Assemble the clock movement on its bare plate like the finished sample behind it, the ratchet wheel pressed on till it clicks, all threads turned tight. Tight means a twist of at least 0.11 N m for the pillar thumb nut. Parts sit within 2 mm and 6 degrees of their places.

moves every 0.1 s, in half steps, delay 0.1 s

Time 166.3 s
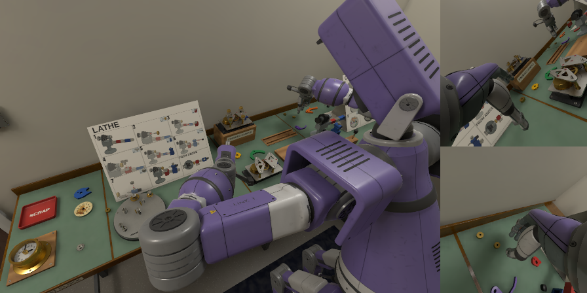C541 R616659512499600500551500586027t515526624i524568625m506567625r490540566e658608437 L512646394497589546492545411096t515512623i524395624m506394625r490460566e487582287

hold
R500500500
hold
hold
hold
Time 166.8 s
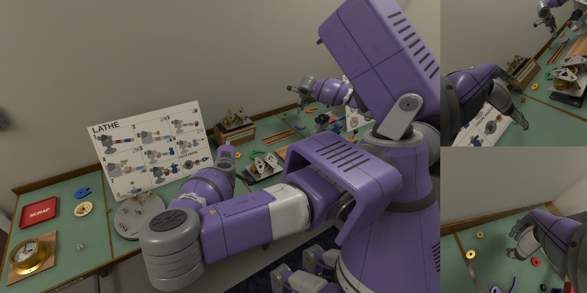C541 R616660512500600500551500586027t515526624i524568625m506567625r490540566e658608437 L512646394497589546492545411096t515512623i524395624m506394625r490460566e487582287

hold
R478506498500496500500
R455514496500494500500
R441520493500492500500e462504503
R439520492500490500500e460502502
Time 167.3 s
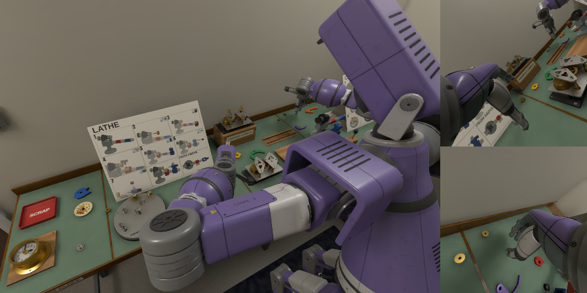C541 R612661512500600500549500587027t515526624i524568625m506567625r490540566e654609437 L512646394497589546492545411096t515512623i524395624m506394625r490460566e487582287

R439518492500490500500
R447520495500492500500
R463526495
R480526498500498502500
R494528499500498500500
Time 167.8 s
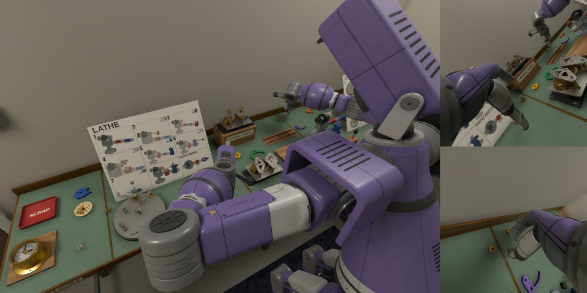C541 R597667510500600500542500591027t515526624i524568625m506567625r490540566e644611437 L512646394497589546492545411096t515512623i524395624m506394625r490460566e487583287

R498528500
R500516500
hold
hold
Rt500501500i500498500m500498500
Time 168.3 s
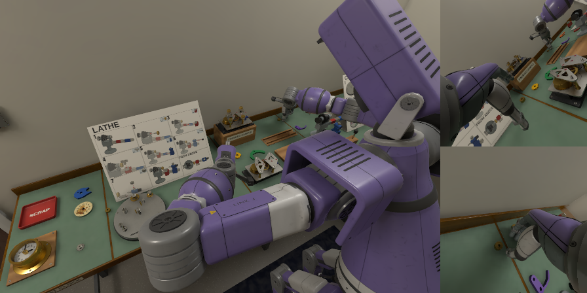C541 R596672510500600500541500591027t515526624i524568625m506567625r490540566e642613436 L512646394497589546492545411096t515512623i524395624m506394625r490460566e487583287

Rt500503500i500496500m500495500
Ri500496500
Rt500503500i500496500m500495500
Rt500503500i500496500m500495500
Ri500496500m500495500
Rt500503501i500496500m500495500
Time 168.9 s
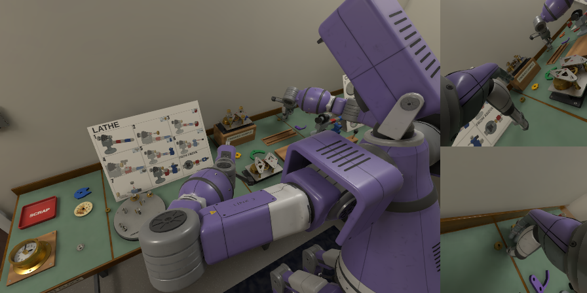C541 R597672510500600500541500591016t515530624i524562625m506560625r490540566e642613436 L512646394497589546492545411096t515512623i524395624m506394625r490460566e487583287

Rt500503501i500495500m500495500
Rt500504500i500495500m500495500
Rt500505500i500495500m500495500
Rt500506500i500495500m500496500
Ri500495500m500497500
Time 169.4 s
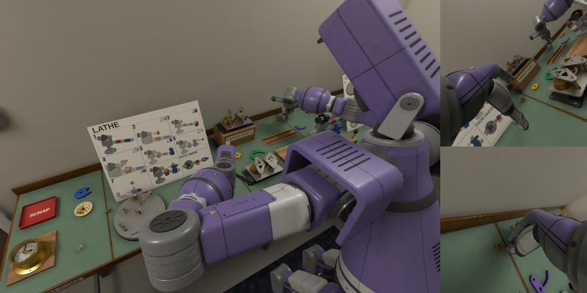C541 R597672510500600500541500591004t515535624i524555625m506552625r490540566e642613436 L512646394497589546492545411096t515512623i524395624m506394625r490460566e487583287

Rt500505500i500496500
Rt500506500
Rt500504499i499498499m500498499
Rt500508497i499496498m500496498r500500497
Rt500505498i499497499m500498499
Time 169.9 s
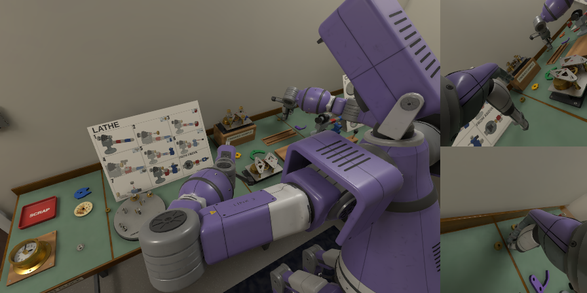C541 R597672510500600500541500591000t515541625i524551625m506550625r490540566e642613436 L512646394497589546492545411096t515512623i524395624m506394625r490460566e487583287

R500498500t500504498
R498486500t500499500i500502501m500503500
R494472499t500491500i501511501m500512500r500500502
R483476493500498500500t500486500i502515500m500517500r500500503
R473488488500496500500t500486500i500515499
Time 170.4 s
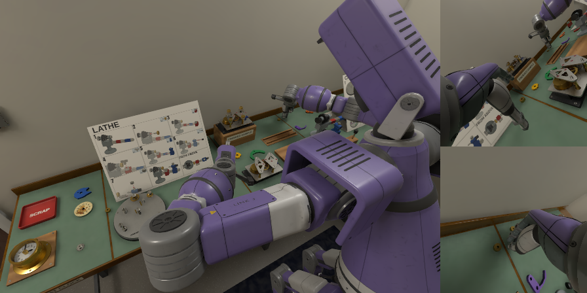C541 R596668510500600500541500591004t515537624i524556626m506556625r490540564e642612437 L512646394497589546492545411096t515512623i524395624m506394625r490460566e487583287

R467496489500496500500m500508500
R469498491500496500500
R481500494
hold
hold
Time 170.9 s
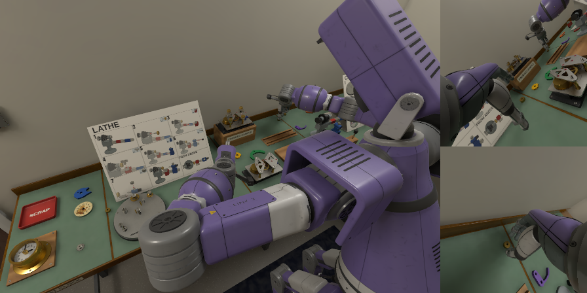C541 R589667507500600500538500592027t515526624i524568625m506568625r490540566e638612436 L512646394497589546492545411096t515512623i524395624m506394625r490460566e487583287

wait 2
R498510500
R494520501
R494524501
R498520500
hold
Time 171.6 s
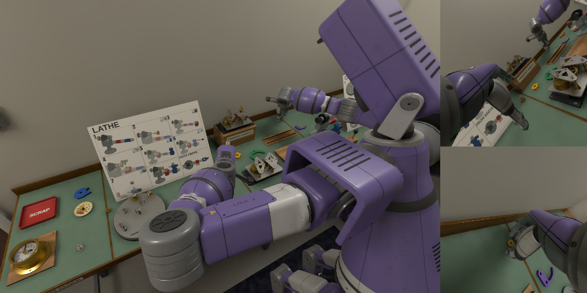C541 R588671507500600500538500592028t515525624i524568625m506568625r490540566e637613436 L512646394497589546492545411096t515512623i524395624m506394625r490460566e487583287

R502504500
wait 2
Rt500502500i500499500m500498500
Rt500505500i500496500m500495500
hold
Rt500504500i500496500m500495500
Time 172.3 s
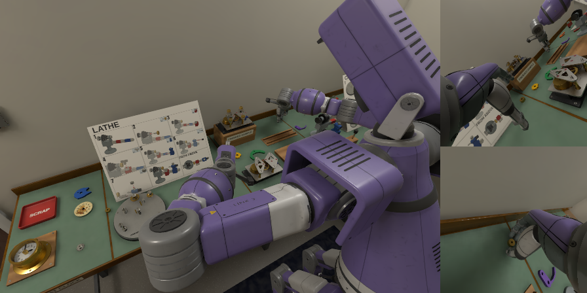C541 R588672507500600500538500592022t515528624i524566625m506565625r490540566e637614436 L512646394497589546492545411096t515512623i524395624m506394625r490460566e487583287

Rt500503500i500496500m500495500
Rt500503500i500496500m500495500
Rt500503500i500496500m500495500
Rt500504500i500496500m500495500
Rt500499500i500498500m500499500
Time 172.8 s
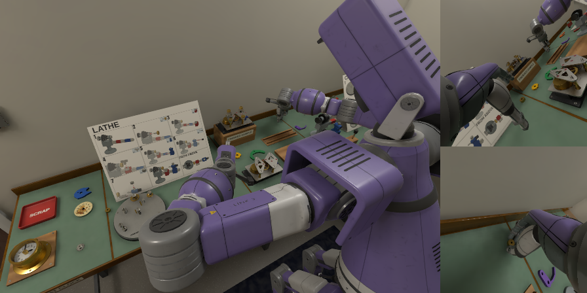C541 R588672507500600500538500592013t515532624i524560625m506558625r490540566e637614436 L512646394497589546492545411096t515512623i524395624m506394625r490460566e487583287

Rt500504499m500499499
Rt500509497i499498499m500497498r500500497
hold
Rt501509498i499496499m499496499r500500497
Rm499496498r500500497
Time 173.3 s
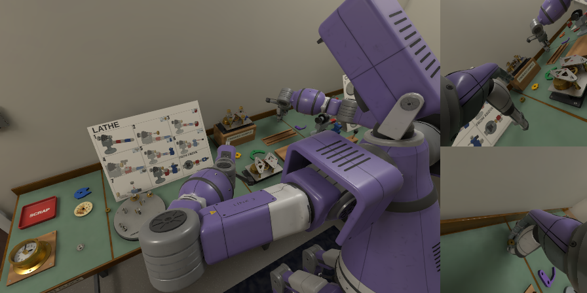C541 R588672507500600500538500592011t515533624i524560625m507557625r490540563e637614436 L512646394497589546492545411096t515512623i524395624m506394625r490460566e487583287

Ri499495498r500500497
Rm500496498
Rt500508498r500500497
R498496500
R498474500e509484507
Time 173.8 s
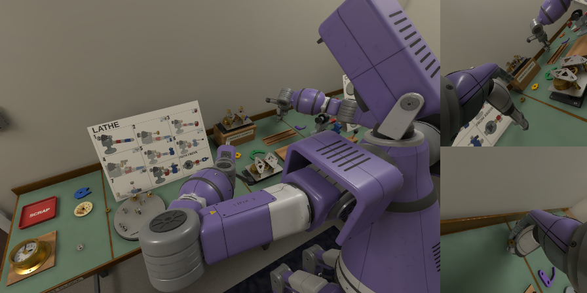C541 R588672507500600500538500592010t516533624i524560625m506557625r490540559e637614436 L512646394497589546492545411096t515512623i524395624m506394625r490460566e487583287

R500448498500498500500m500497499r500501498e517474512
R497432484500492500500e531474509
R489428463500484500500e541478508
R482446435500472500500r500501499e555488503
R476464412500462500500e560496499
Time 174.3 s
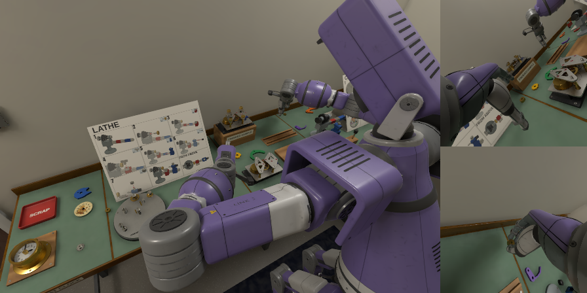C541 R587657502500600501530499595010t515533624i524560625m506557625r490541557e643608438 L512646394497589546492545411096t515512623i524395624m506394625r490460566e487582287

R475472400498458500500
R474476396498456500500r500501499
R470474396498454500500
R471476398498456500500
R469482400498456500500
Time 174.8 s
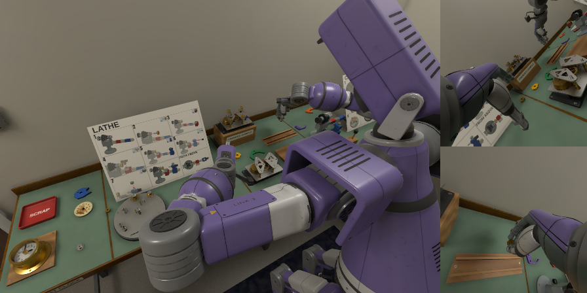C541 R580650475500600501491499600010t515534624i524560625m506557625r490543556e656608437 L512646394497589546492545411096t515512623i524395624m506394625r490460566e487583287

R464488397498456500500e506496499
R461494399498458498500e496498502
R459498399498456498500e488500503
R459500401498456500500
R459500399498456500500
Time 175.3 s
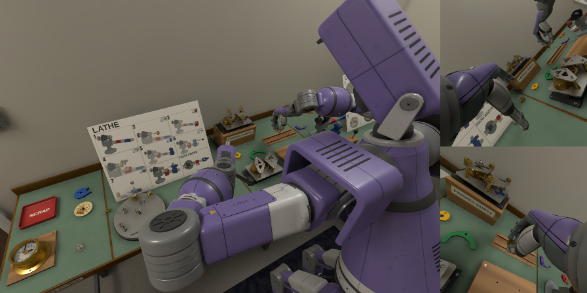C541 R570647448500600500452500588010t515534624i524560625m506557625r490543555e657608437 L512646394497589546492545411096t515512623i524395624m506394625r490460566e487583287

R461500403498460500500
R461500405500460500500
R469508425500466500500
R477516444498476500500
R489528471498488500500
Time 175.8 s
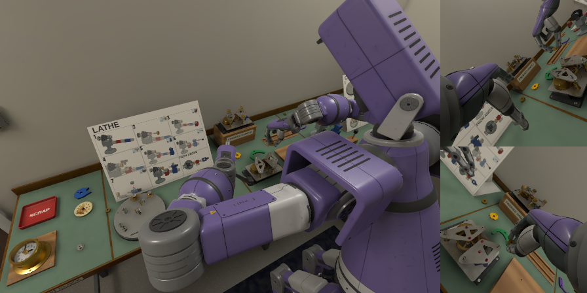C541 R560648424500600501425500566010t515534624i524560625m506557625r490543555e649611437 L512646394497589546492545411096t515512623i524395624m506394625r490460566e487582287

R497534490e504512496
R500524500
hold
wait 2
R500500500
hold
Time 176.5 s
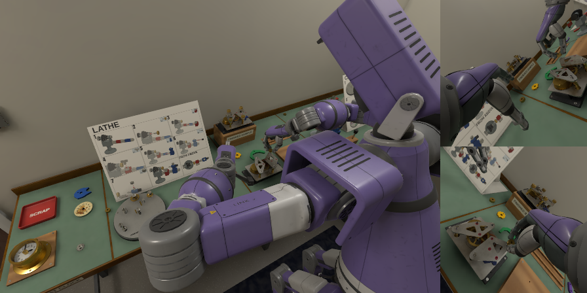C541 R560654422500600500423500564010t515534624i524560625m506557625r490543555e648614436 L512646394497589546492545411096t515512623i524395624m506394625r490460566e487583287

hold
R500502500
R500506498
R500508498
R500510500
R500510502
R500510500
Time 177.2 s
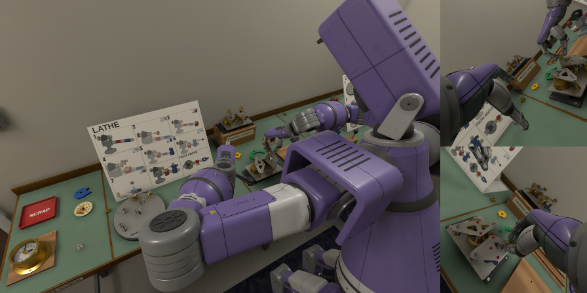C541 R560655422500600500423500564010t515534624i524560625m506557625r490543555e648614436 L512646394497589546492545411096t515512623i524395624m506394625r490460566e487583287

hold
R500504500
hold
R500502500
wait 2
R500502500500538500500t499511496i499494499m500495498
R500502498500578500500t500512496
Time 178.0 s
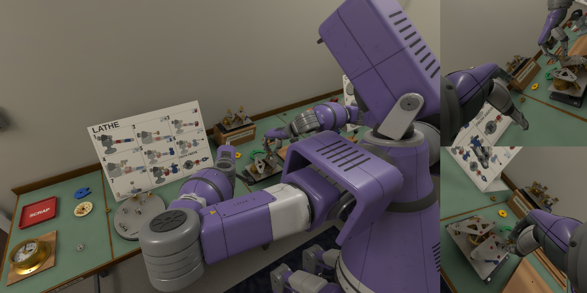C541 R559656421500600500423500564010t515534624i524560625m506556625r490543555e648615435 L512646394497589546492545411096t515512623i524395624m506394625r490460566e487583287

R500502496500594500500i499493498e410536480
R498502496500596500500e405502489
R497502494500592500500e401428511
R497502494500588498500e401382517
R498502498502590498500t504511497m500493497e406386503
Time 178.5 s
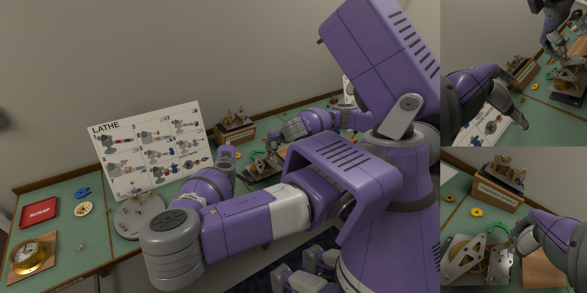C541 R559656421499600499491501600009t513535624i524560625m506558625r490543555e627614434 L512646394497589546492545411096t515512623i524395624m506394625r490460566e487582287

R496502498500592498500e419416487
R496500498500566500500e447452487
hold
R498502500500506500500
hold
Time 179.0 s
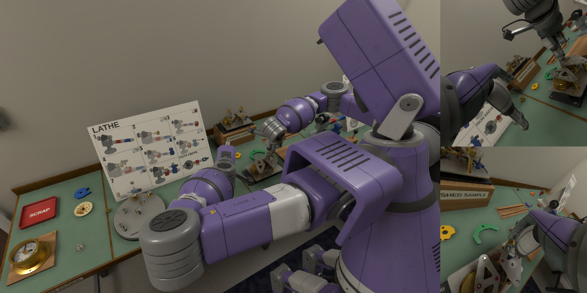C541 R559657421500600500550500587009t514535624i524560625m507557625r490543555e611596433 L512646394497589546492545411096t515512623i524395624m506394625r490460566e487582287

R498500500500500500500
hold
hold
Rt504512496
Rt504511497
R498502500500498500500t502505499i499497499m500497499
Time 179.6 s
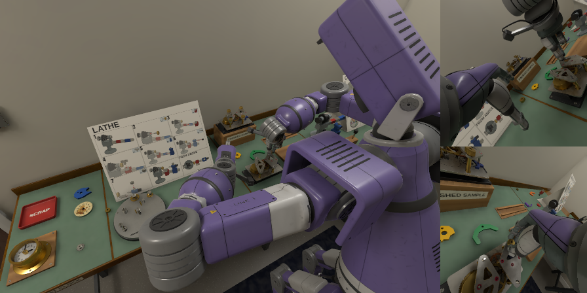C541 R559656421500600500550499586009t514534624i524560625m507557625r490543555e611596433 L512646394497589546492545411096t515512623i524395624m506394625r490460566e487582287

R496502498500494500500t499500500i500501500m500501500e498488500
R496502498498468502500t499499500e513476509
R498500498498430502500t499498500i500501500m500502500
R500500500500404500500t500497500i500502500m500502500e555460525
R498500500500396500500t500496500i500503500m500503500
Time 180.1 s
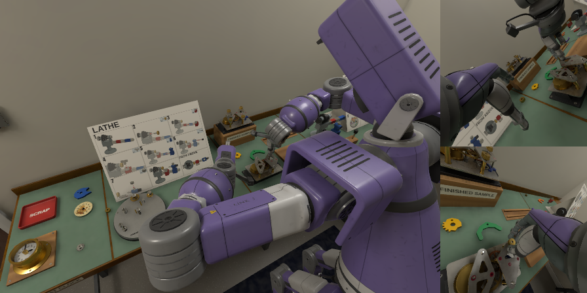C541 R559657421500600500527500596013t514533624i524562625m506559625r490543555e614592435 L512646394497589546492545411096t515512623i524395624m506394625r490460566e487582287

R498500500500396500500t500498500i500503500m500503500e581460525
R502498500500396500500i500501500m500502499
R502498500498394500500e598468515
R502500500498396500500r500500501
R502500502500396500500e576464501
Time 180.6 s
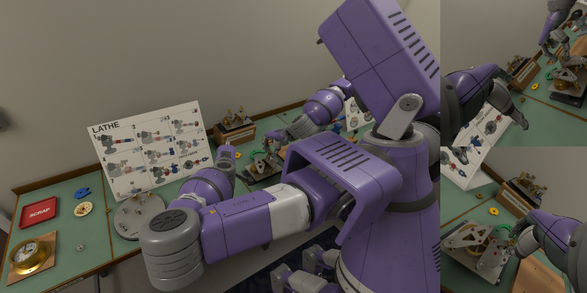C541 R559657421501600500436500577019t514530624i524564625m506563625r490543555e635582440 L512646394497589546492545411096t515512623i524395624m506394625r490460566e487582287

R502502502498398500500
R500500502498416500500
R498496502498448502500e497458492
R500498502498468500500
R500500502498476500500t500499500m500501501r500499503
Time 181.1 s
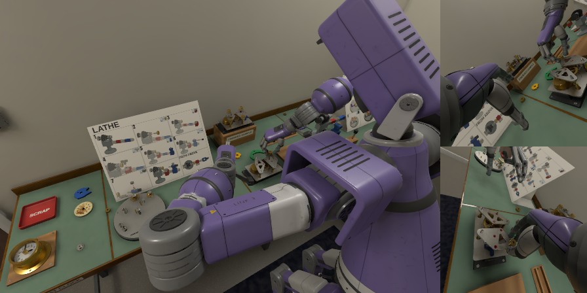C541 R559657421500600500400500507019t514530624i524564626m506563625r490543556e646571440 L512646394497589546492545411096t515512623i524395624m506394625r490460566e487582287

R500500500500476500500t501499500r500499505
R500502498500474500500r500499505
R500500498500474500500r500499505e445436475
R499500506502478500500r500499504e469470487
R496500504502472500500r500499503
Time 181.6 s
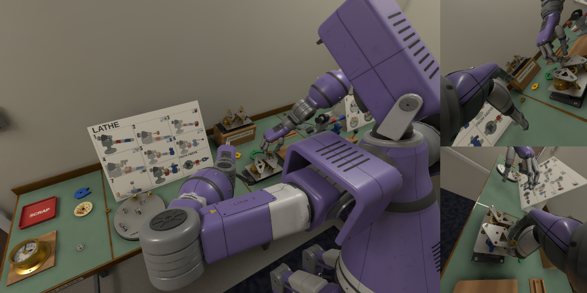C541 R560657420500600500401500483021t515529624i524564625m506565626r490542562e637559436 L512646394497589546492545411096t515512623i524395624m506394625r490460566e487582287

R500502498498456498500r500499502
R504500500498444500500e553626527
R504500502500438500500r500500501e530608515
R500500502500426500500
R498500500500406500500e450558501
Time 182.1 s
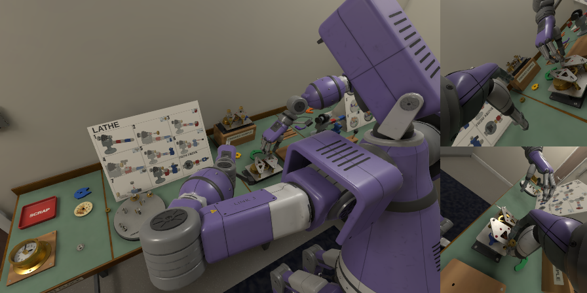C541 R560657421500600500416500446021t515529624i524564625m506564626r490540565e646581441 L512646394497589546492545411096t515512623i524395624m506394625r490460566e487582287

R498500500500396500500
R498500500500394500500e409522490
R498502500500394500500
R498500500502396500500e403504477
R500500500502430498500
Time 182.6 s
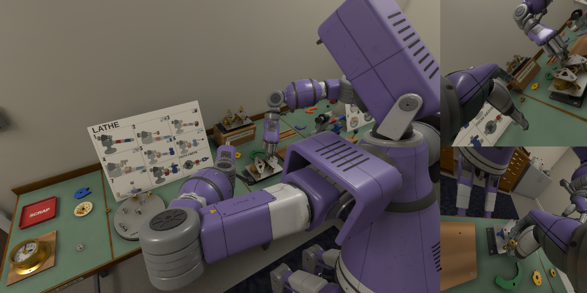C541 R559656421499600499493499400021t515529624i524564625m506564626r490540566e628591439 L512646394497589546492545411096t515512623i524395624m506394625r490460566e487582287

hold
hold
R500500502502498500500
hold
R498500500502500500500
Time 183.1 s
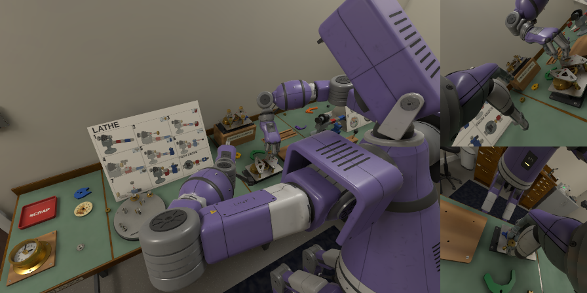C541 R559656421500600499524499403021t515529624i524564625m506564626r490540566e619591437 L512646394497589546492545411096t515512623i524395624m506394625r490460566e487582287

hold
Rt500501500i500498500m500498500
Rt500505500i500495500m500494500
Ri500495500
Rt500504500i499494500m500494500
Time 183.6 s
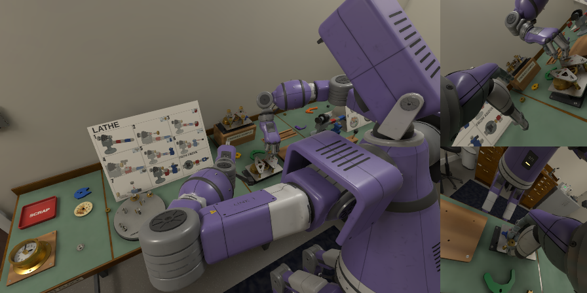C541 R559656421500600500524500403018t515530624i524562626m506562626r490540566e619591437 L512646394497589546492545411096t515512623i524395624m506394625r490460566e487582287

Rt500499500i499494500
Rt500505499i499497499m500497498
Rt501512497i499495498m499495497r500500497
Rt502519494i498493497m499492496
R500500500500504500500i498492497r500500497
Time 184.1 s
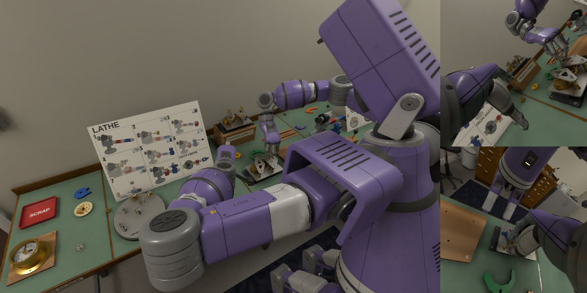C541 R559656421500600500524500403011t515533624i524559626m506558625r490540565e619591437 L512646394497589546492545411096t515512623i524395624m506394625r490460566e487582287

R500500500500536500500t501517494i498491496m500491496r500500497
R500502500500576500500t501512496i499493497m500493497e568496520
R502500500500598502500i499493498r500500497
R502500500500604502500r500500497e596482517
R502500500500606500500t501515495i499493498m500492497
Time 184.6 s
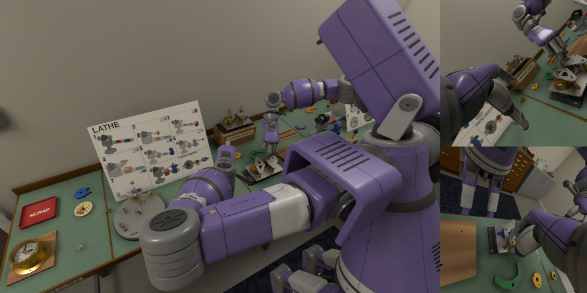C541 R559657421500600501478501402010t515534624i524558625m506558625r490541561e631591440 L512646394497589546492545411096t515512623i524395624m506394625r490460566e487582287

R502502500500602500500t501516495i498492497r500501497e577460503
R502502500500586502500t501517494i498491497m500491496
R502500500498564502500t502517494i498492497e524444496
R502502500500554500500r500501499
R500502500500550500500e479420488
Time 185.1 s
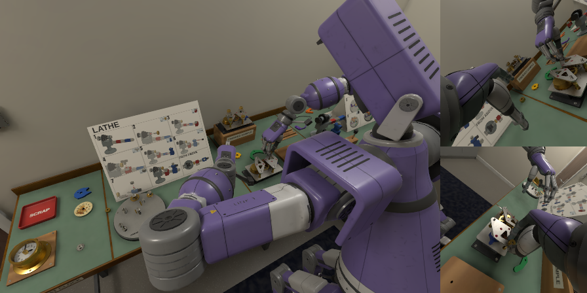C541 R559656421500600500413500451009t513534624i524558625m507559626r490541557e647580441 L512646394497589546492545411096t515512623i524395624m506394625r490460566e487582287

R502500500500546500500e473428486
R504500498500540500500e489466493
R502502498500540500500e514518503
R502500498500540500500t505517494m498489495r500501500e533554511
R502500500500540500500e535568511
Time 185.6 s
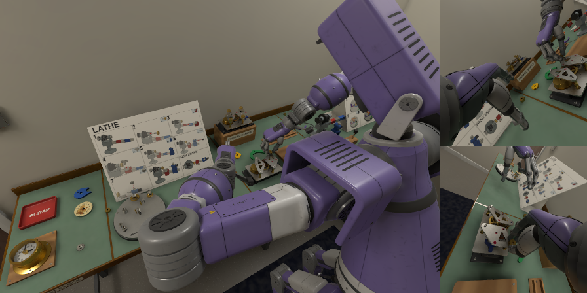C541 R559657421500600500401500490009t513534624i524557625m507559626r490542556e645569439 L512646394497589546492545411096t515512623i524395624m506394625r490460566e487582287

R502502500500546498500e523568508
R502502500500570498500
R500502500500594500500
R500500500500606500500e440546501
R500500498500606500500t502515495
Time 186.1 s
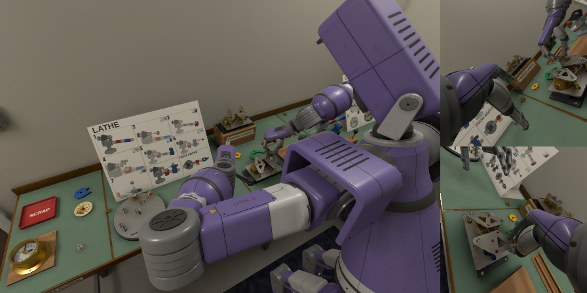C541 R559657421500600500411500545008t515535624i524558625m505558625r490543556e647586441 L512646394497589546492545411096t515512623i524395624m506394625r490460566e487582287

R500500498500608500500e403532491
R500500500500608500500
R500500498500608498500e397518475
R500500498500606496500e399486471
R500500498500608496500e403466467
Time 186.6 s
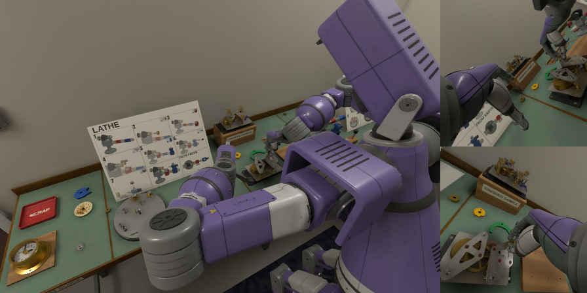C541 R559657421498600499487501599008t515535624i524558625m505558625r490543556e624593438 L512646394497589546492545411096t515512623i524395624m506394625r490460566e487582287

R500500498502598496500e423470469
R500498498500558498500
hold
hold
R502500498500500498500t500516495i498491497m501491496
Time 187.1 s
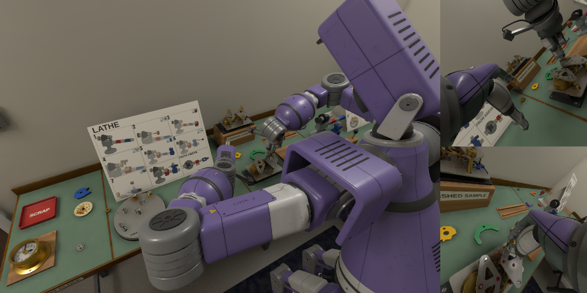C541 R559657421499600500550500587008t516535624i524558625m505558625r490543556e609588433 L512646394497589546492545411096t515512623i524395624m506394625r490460566e487582287

Rt500511497i499494498m500493497
R500500498500498498500t500503499i500498499m500498499
R500500498500486498500t500499500i500501500m499500500
R502500500500448500500t500499500m500501500e523474512
R502500500498414500500t500498500i499502500m500502500
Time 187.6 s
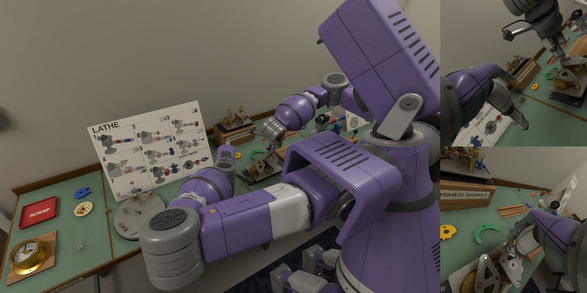C541 R559657421500600500546499589011t516534624i525559625m505559626r490543556e609588433 L512646394497589546492545411096t515512623i524395624m506394625r490460566e487582287

R502500500498398500500t500498500i500502500m500503500e562460524
R500500500500398500500t500496500i500503500m500504500
R502500500500396500500t500498500e582466521
R502498500500396500500i500503500m500503500r500499503
R502498502500396500500t500499500m501502500r500499505e591472512
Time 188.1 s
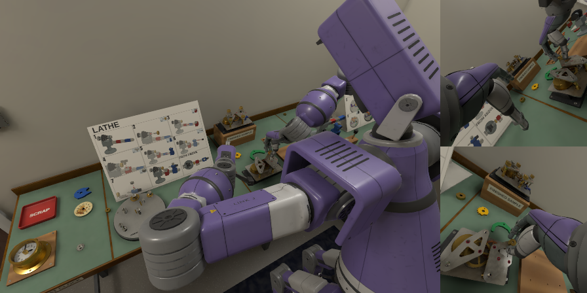C541 R559657421500600500460500592018t516530624i524563626m505563626r490543556e625578438 L512646394498589546492545411096t515512623i524395624m506394625r490460566e487582287

R502500502498396500500r500499505
R502500502498398500500t499499500r500499505e560460497
R500500504498404500500r500499504
R498498504498438502500r500498504
R496498504498468502500
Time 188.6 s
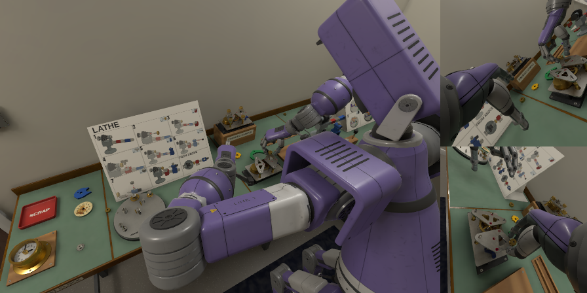C541 R560657421501600500402501521021t515529624i524565626m506565626r490541563e643568439 L512646394497589546492545411096t515512623i524395624m506394625r490460566e487582287

R500500502500484500500
R500500502500486500500r500500501
R500500500500486500500
R498500500500486500500
R500500500500486500500
